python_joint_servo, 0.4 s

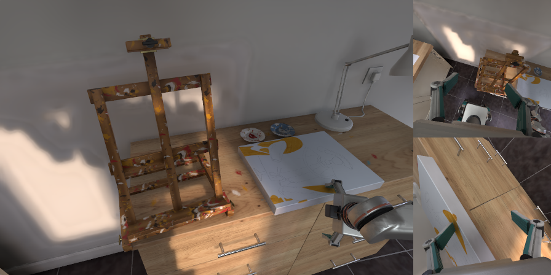R joints 31 84 -74 130 33 -76 34, 431 -505 -9, 56 -30 -77, -68 36 -64, 141. L joints 149 21 -96 93 -104 118 -145, 466 96 588, 51 4 -86, 8 -100 0, 122. Torso joints 340. Camera 123 -22 602, 77 -21 -60, -26 -96 0
right.servo_j([0.548, 1.464, -1.296, 2.274, 0.568, -1.331, 0.594])
right.gripper.move(0.141)
left.servo_j([2.601, 0.371, -1.675, 1.623, -1.815, 2.052, -2.522])
left.gripper.move(0.122)
torso.move(0.340)

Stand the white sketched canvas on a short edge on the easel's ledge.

right.servo_j([0.496, 1.440, -1.320, 2.348, 0.477, -1.582, 0.822])
right.gripper.move(0.121)
left.servo_j([2.601, 0.371, -1.675, 1.622, -1.815, 2.052, -2.523])
